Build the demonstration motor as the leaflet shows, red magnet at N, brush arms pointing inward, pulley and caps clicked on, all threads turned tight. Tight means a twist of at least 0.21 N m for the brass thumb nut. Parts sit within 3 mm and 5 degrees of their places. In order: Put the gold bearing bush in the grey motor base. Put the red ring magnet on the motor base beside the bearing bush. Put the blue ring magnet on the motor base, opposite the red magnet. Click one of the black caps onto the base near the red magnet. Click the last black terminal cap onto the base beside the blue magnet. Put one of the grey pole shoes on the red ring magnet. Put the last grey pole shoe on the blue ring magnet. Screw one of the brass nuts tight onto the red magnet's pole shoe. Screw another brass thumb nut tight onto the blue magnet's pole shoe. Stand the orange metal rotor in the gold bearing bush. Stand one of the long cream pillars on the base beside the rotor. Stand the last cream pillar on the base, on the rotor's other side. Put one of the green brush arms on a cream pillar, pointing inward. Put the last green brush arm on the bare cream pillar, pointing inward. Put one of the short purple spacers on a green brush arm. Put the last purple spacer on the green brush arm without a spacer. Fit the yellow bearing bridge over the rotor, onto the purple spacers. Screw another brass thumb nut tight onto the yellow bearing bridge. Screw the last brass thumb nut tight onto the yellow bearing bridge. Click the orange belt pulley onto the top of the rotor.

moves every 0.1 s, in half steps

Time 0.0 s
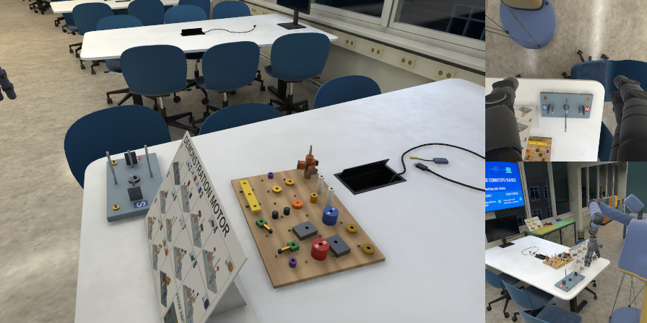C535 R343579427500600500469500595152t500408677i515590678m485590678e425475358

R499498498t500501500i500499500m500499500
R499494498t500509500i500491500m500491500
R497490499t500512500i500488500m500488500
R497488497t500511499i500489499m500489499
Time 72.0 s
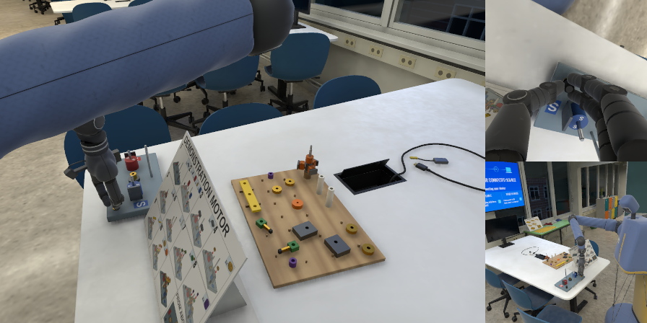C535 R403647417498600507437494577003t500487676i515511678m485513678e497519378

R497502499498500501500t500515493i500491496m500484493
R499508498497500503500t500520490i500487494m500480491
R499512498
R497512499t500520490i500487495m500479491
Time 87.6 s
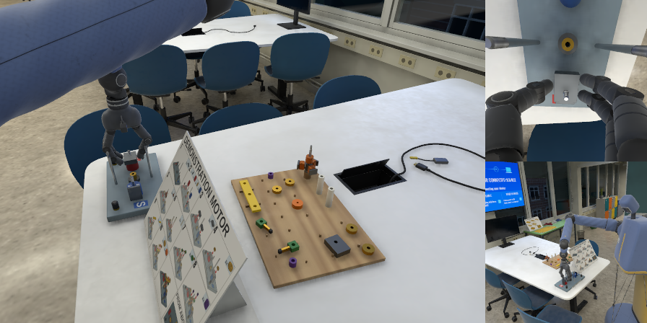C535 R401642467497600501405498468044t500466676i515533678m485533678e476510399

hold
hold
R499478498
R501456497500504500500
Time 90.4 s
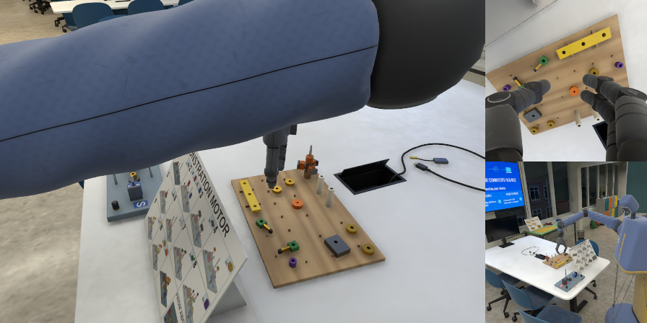C535 R515624416500600502523498597052t500462676i515536678m485536678e522510312

R585522430499550498500
R586524428499552498500
R583526427499552498500
R581528428500552500500e506530440
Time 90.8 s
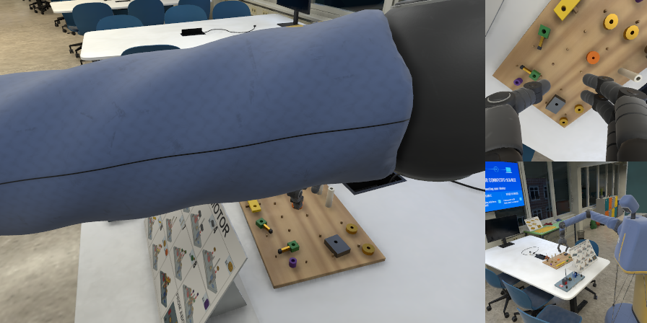C535 R534630401501600502557498582052t500462676i515536678m485536678e524517298

R576532426500554500500e504528441
R572534427499556498500e503530444
R559536436501552497500e501530455
R546538446501546497500
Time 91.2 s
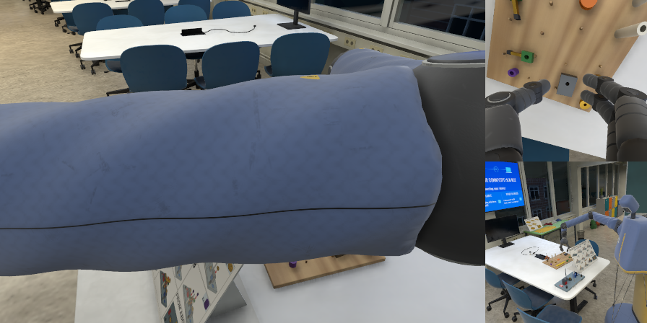C535 R548638387501600501584498554052t500462676i515536678m485536678e524522286

R529534462499536498500
R517530479500524500500
R505518491500512500500
hold
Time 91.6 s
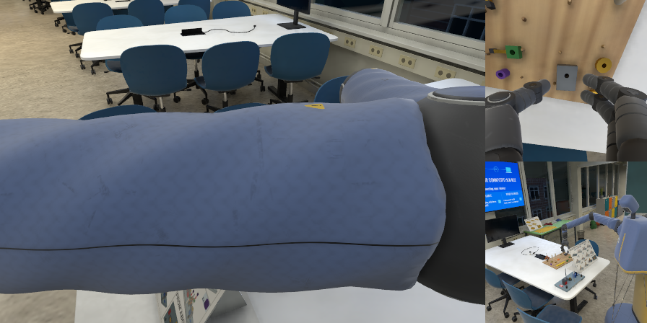C535 R552644383501600501591499541052t500462676i515536678m485536678e525526282

hold
hold
hold
R498496501
R496494502
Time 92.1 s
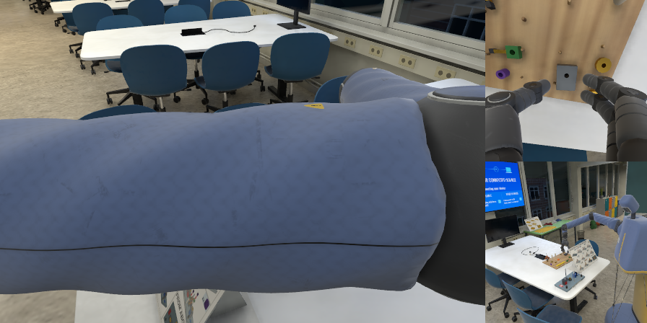C535 R552644383501600501591498541052t500462676i515536678m485536678e525526282

R496494502
hold
hold
R498510501
R498522501
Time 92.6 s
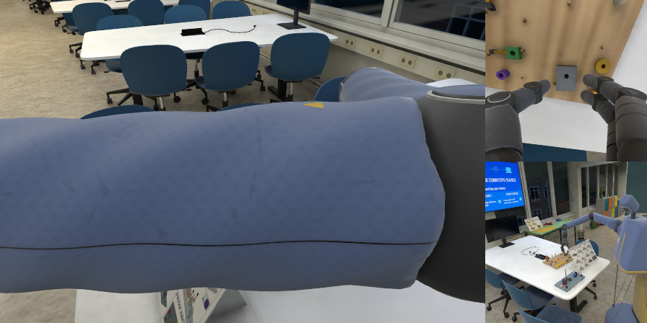C535 R551645383501600501591498541052t500462676i515536678m485536678e525526283

R498532501
R499532498t500504500i500496500m500496500
R499526498t500511500i500488500m500488500e502510508
R497518499t500511500i500488500e501502506
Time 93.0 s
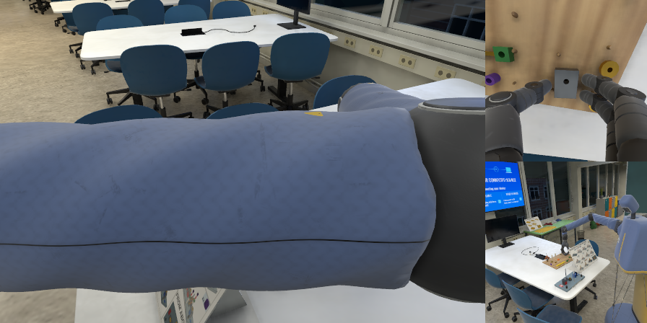C535 R552652383501600500591499541043t500466676i515532678m485532678e525528284

R496506500t500501500i500499500m500499500e501502506
Rt500504499i500498499m500498499
Rt500511496i500492497m500492497
Rt500517495i500486496m500486496
Rt500516495
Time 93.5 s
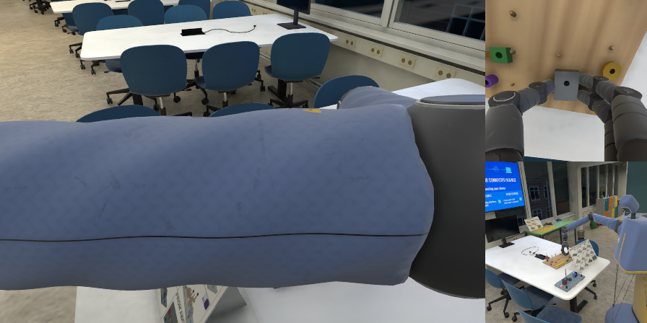C535 R551653383501600501591499541034t500471676i515528678m485528677e525528285

Rt500517495i500486496m500486496
Ri500486496
R497488499
R496476502501498497500
R492460512501488497500
R485450525500476500500
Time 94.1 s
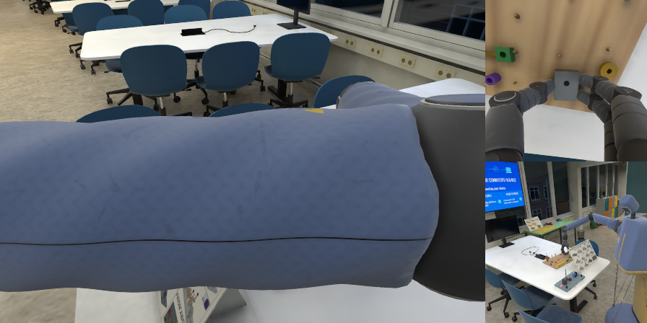C535 R551649384502600501590498544034t500471676i515528678m485528677e525527284

R471446546500460500500
R455448565500448500500e500474553
R441452578499442498500e499470569
R435454583499442498500e497468574
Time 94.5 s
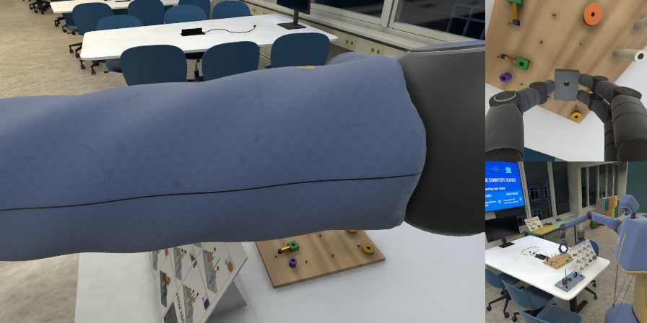C535 R543640397502600502570497572034t500471676i515528678m485528677e525521293

R427458582500442500500e495474575
R423460582500442500500e492472574
R418464575500444500500e490474570
R414464572501444502500e489476571
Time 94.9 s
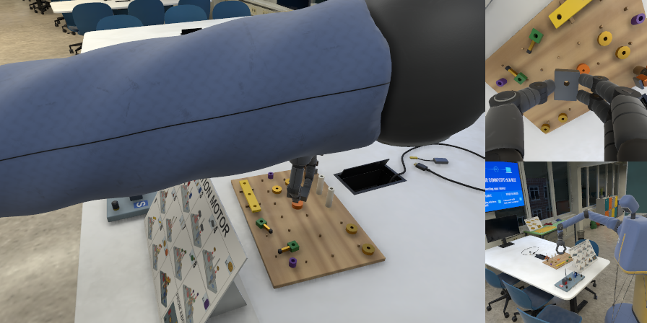C535 R528632414501600502534497594034t500471676i515528678m485528677e523515308

R410466568501444502500e487476568
R407468565500444500500e485476568
R404468559500446500500e484478565
R400468555500446500500e481474564
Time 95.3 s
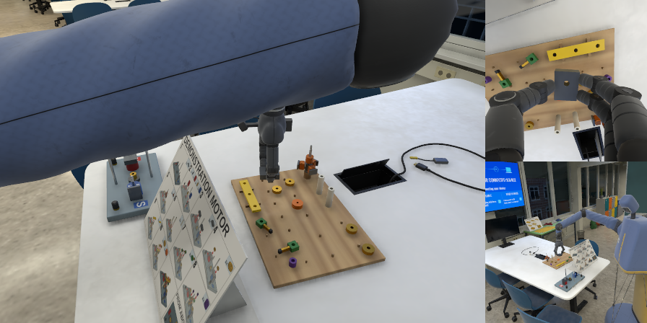C535 R509626428500600502494498600034t500471676i515528678m485528677e520509323

R395470550500444500500e480478562
R393472545501444502500e479478560
R390476539501446502500e478480558
R388476534501446502500e475478560
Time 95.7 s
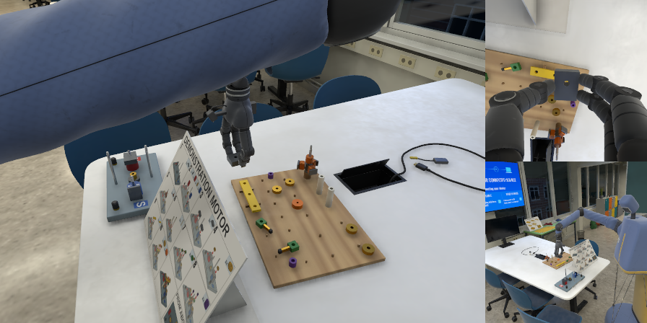C535 R487621438498600502455497589034t500471676i515528678m485528677e515503336

R387480528500446500500e474480558
R387480521500444500500e473482556
R386482515501444502500e473482552
R384484511501444502500e471482553
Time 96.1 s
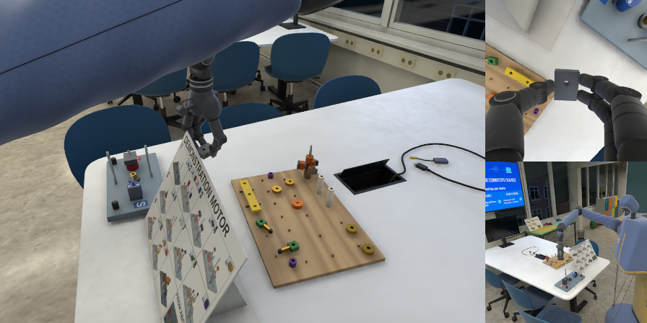C535 R464618443498600502424497564034t500471676i515528678m485528677e509498348

R381488504501444502500e469486556
R380492498498444501500e469488556
R384498492498442501500e468490554
R384502487501442502500e465490553
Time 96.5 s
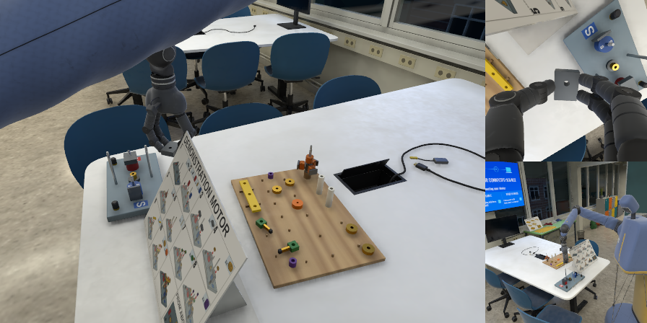C535 R440617443497600500404497528034t500471676i515528678m485528677e502494360

R385512480501440502500
R392518475500440500500
R410530476498442501500
R428538478499448503500e474518545
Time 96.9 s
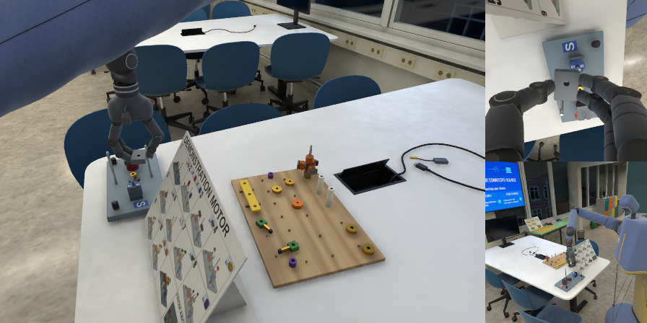C535 R420621439497600499401497490034t500471676i515528678m485528677e494493372

R456540485499464503500e486520531
R478534490501478502500
R489520496
hold
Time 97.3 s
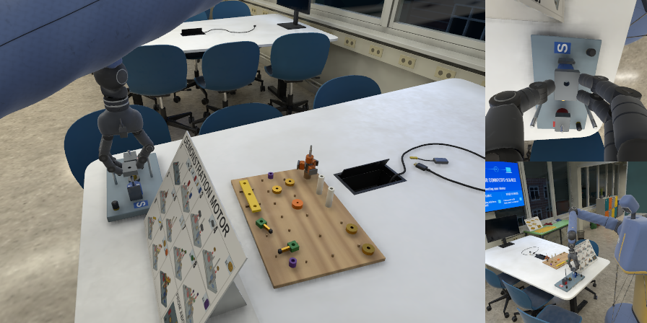C535 R412629436496600498406496467034t500471676i515528678m485528677e491496377

R497494499500500500500
hold
R497498499
R497506499504500498500
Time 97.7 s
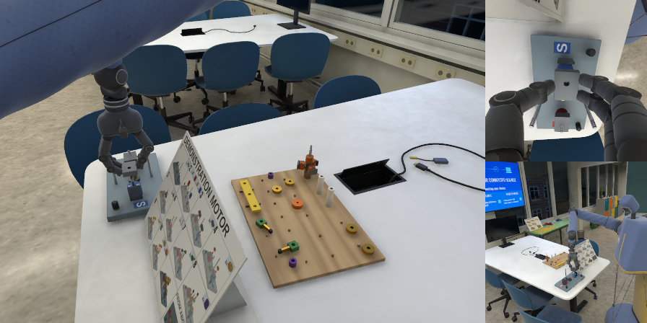C535 R412629436496600498406496466034t500471676i515528678m485528677e491496377

R498512496505502497500
R498512496
R499506498
R498504501
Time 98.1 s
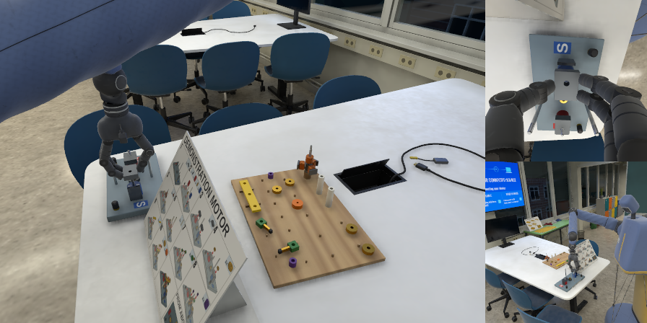C535 R412632436497600501406497467034t500471676i515528678m485528677e492498378

R497504499
hold
R497498499
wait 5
R497496497
hold
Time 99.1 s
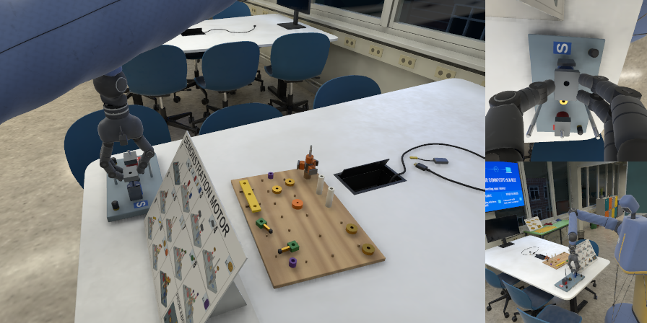C535 R412633436497600501406497467034t500471676i515528678m485528677e492499378

hold
hold
R497508499501500497500
R497518499500502496500
R497518499
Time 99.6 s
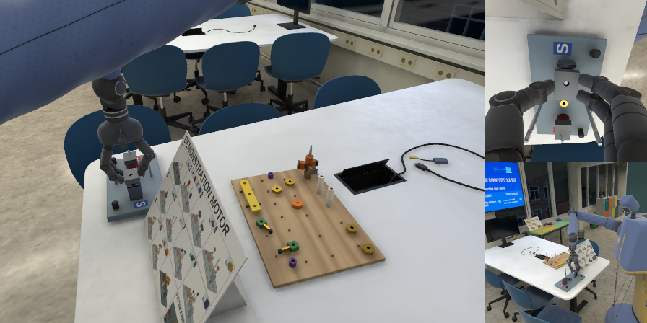C535 R412636436499600501405499468034t500471676i515528678m485528677e491500379

R497510499
hold
R497498497
hold
R501498497
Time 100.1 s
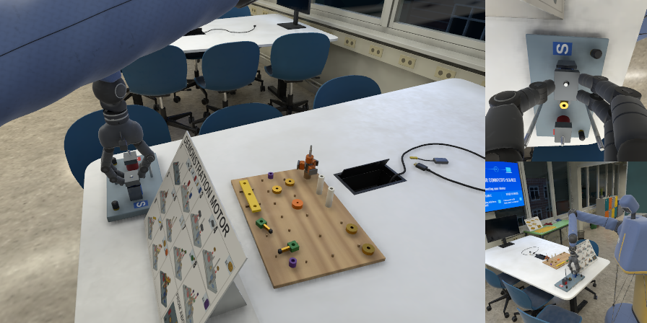C535 R412637436499600501405499468034t500471676i515528678m485528677e491502380

R500498500
R498498501
R496500500
R497500499
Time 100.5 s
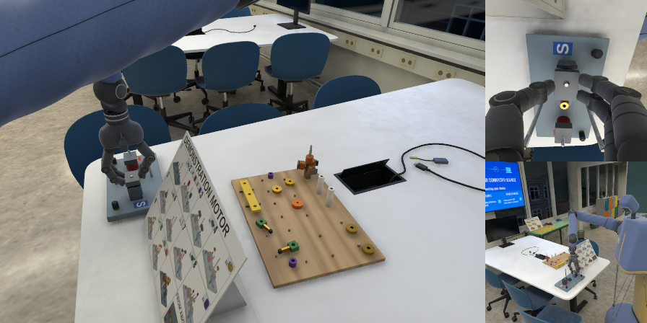C535 R412638436499600501405499468034t500471676i515528678m485528677e491502380

hold
R497496499
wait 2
R497506499501500497500e499500503
R497516499503502497500t500513496i500489497m500490497e495506509
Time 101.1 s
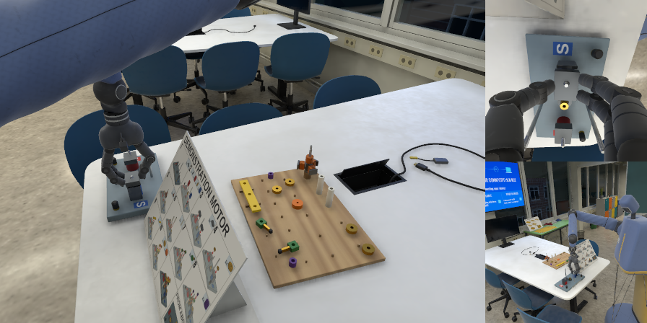C535 R412639436499600501405500468034t500471676i515528678m485528677e491502381

R496514500t500504499i500496499m500497499
R497504499t500499500i500501500m500501500
Rt500498500i500502500m500502500
Rt500497500i500503500m500503500
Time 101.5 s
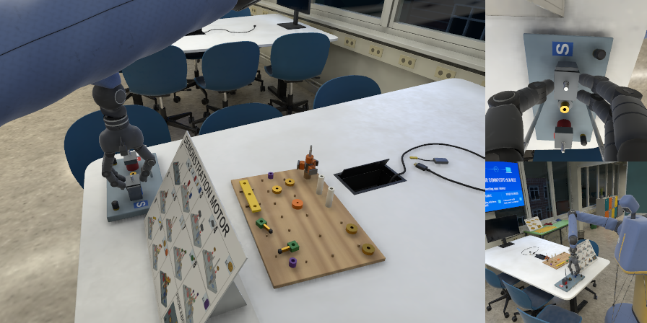C535 R412641436500600502405501469038t500469676i515530678m485530678e490503382

R497498499t500496500i500504500m500504500
Rt500494500i500506500m500505500
Rm500505500
hold
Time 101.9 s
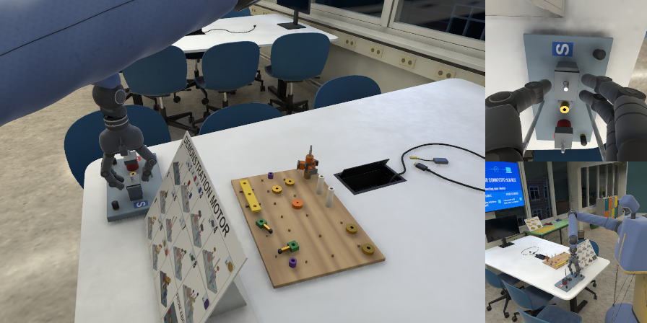C535 R412641436500600502405501469049t500463676i515535678m485535678e490503382

R497494499
R497478499
R498460501500498500500
R508444507500490500500
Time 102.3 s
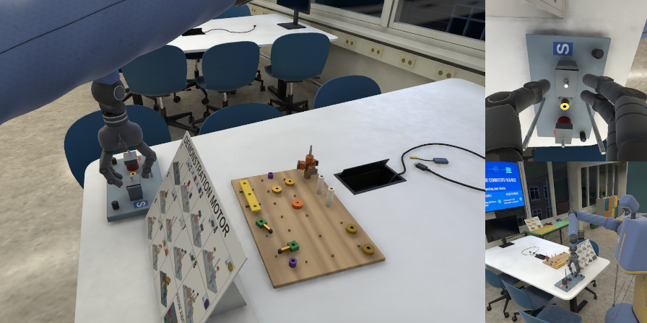C535 R412637436500600502405501468052t500462676i515536678m485536678e491501380

R522438514499480498500
R545444526499472498500e511464466
R565456536498466501500t500504500i500496500m500497500e516470462
R583472541498464501500t500505500i500495500m500496500e521482460
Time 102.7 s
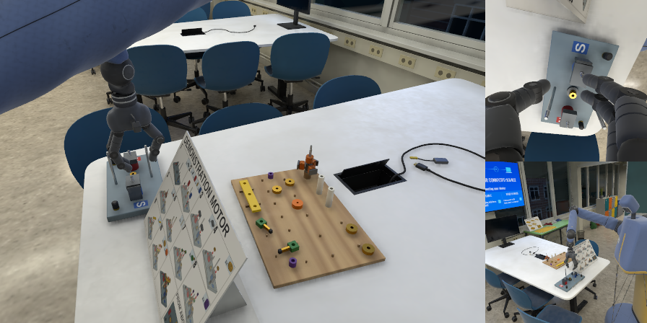C535 R421626441500600502413500451050t500463676i515536678m485536678e493493374

R594486543500464500500t500505500m500496500e523494463
R603498537500464500500t500504500i500496500m500496500e521502468
R605504531499464498500t500503500i500497500m500496500
R604510525499464498500t500504499i500497500m500498500
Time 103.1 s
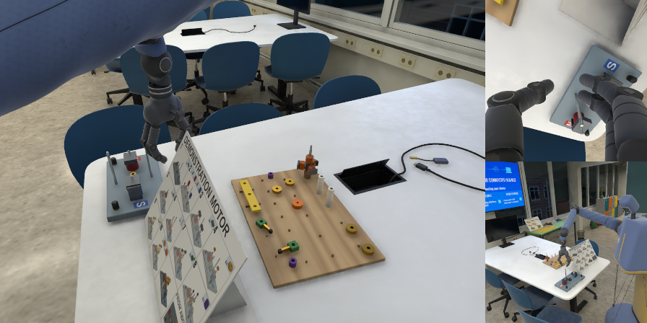C535 R442626449498600500429499430039t500469676i515530678m485531678e497492367

R605512522499464498500t500501500i500499500m500498500
R607516517499466498500t500505499i500496500m500497500
R605518509499466498500t500499500i500500501m500499500e530536473
R605522503501466497500i500501500e531542472
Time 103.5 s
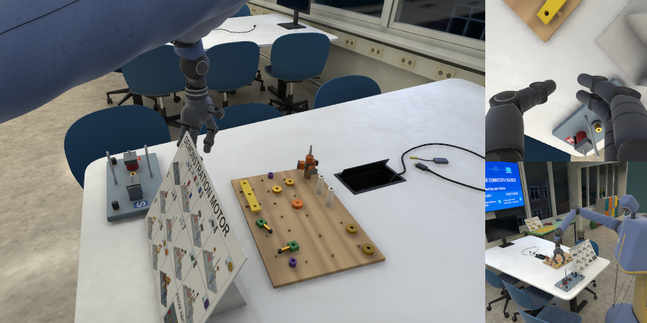C535 R465629452498600499449498414033t500472676i515528678m485528678e501495362

R607524497501466497500e532546470
R605522494499466498500t500499501i500501500e531546471
R604526487499464498500e525538473
R604526483499464498500e523536474
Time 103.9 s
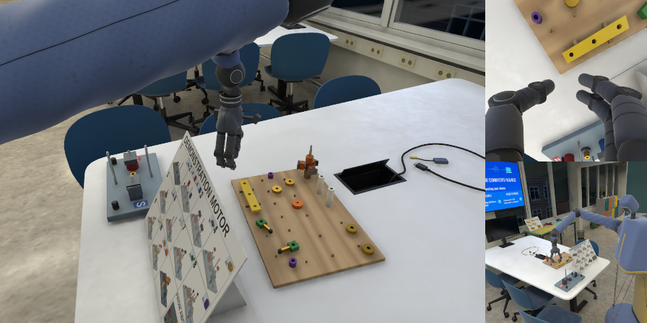C535 R487635451498600498472497404037t500469677i515529678m485529678e507503355

R601526476499464498500e525540469
R599524470499464498500e522534470
R591522469499466498500e516520473
R574518470498470496500e518534476
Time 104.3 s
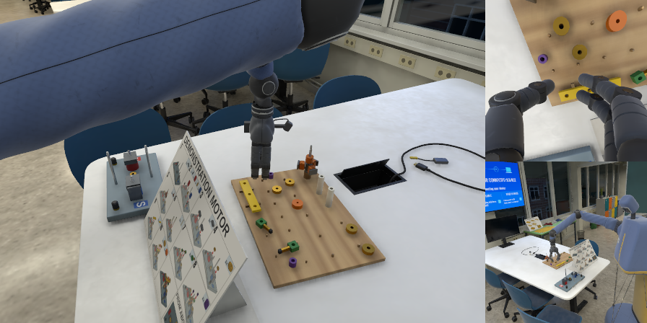C535 R508641445498600497498497400037t500470677i515529678m485529678e512509349

R556514474500474496500e518536476
R539510480501480497500
R524504485499486498500
R509500491499492498500
